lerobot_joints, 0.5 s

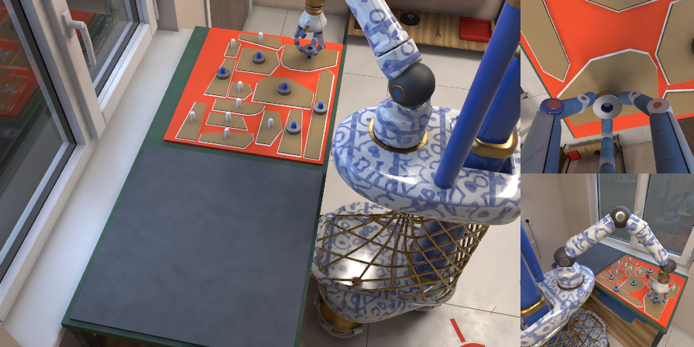R joints 39 50 -25 90 28 46 -32, 354 -429 60, 1 0 -100, 72 -70 1, 37, tips 0 -26 146, 23 13 146, -24 13 146. Torso joints 520. Base. Camera 233 1060 1233, 12 -61 -78, -98 -20 0
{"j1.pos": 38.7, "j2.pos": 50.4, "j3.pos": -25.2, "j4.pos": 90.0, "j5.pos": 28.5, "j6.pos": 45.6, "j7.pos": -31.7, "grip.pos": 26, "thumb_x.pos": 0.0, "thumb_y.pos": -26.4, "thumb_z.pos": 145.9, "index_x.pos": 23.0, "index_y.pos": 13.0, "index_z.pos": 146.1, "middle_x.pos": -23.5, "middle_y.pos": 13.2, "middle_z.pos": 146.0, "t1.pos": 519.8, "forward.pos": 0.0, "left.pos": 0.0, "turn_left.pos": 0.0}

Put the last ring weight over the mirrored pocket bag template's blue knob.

{"j1.pos": 39.7, "j2.pos": 53.2, "j3.pos": -23.7, "j4.pos": 89.9, "j5.pos": 29.5, "j6.pos": 42.7, "j7.pos": -32.5, "grip.pos": 16, "thumb_x.pos": 0.0, "thumb_y.pos": -12.1, "thumb_z.pos": 140.5, "index_x.pos": 3.7, "index_y.pos": 3.2, "index_z.pos": 137.1, "middle_x.pos": -3.8, "middle_y.pos": 1.9, "middle_z.pos": 136.1, "t1.pos": 519.9, "forward.pos": 0.0, "left.pos": 0.0, "turn_left.pos": 0.0}
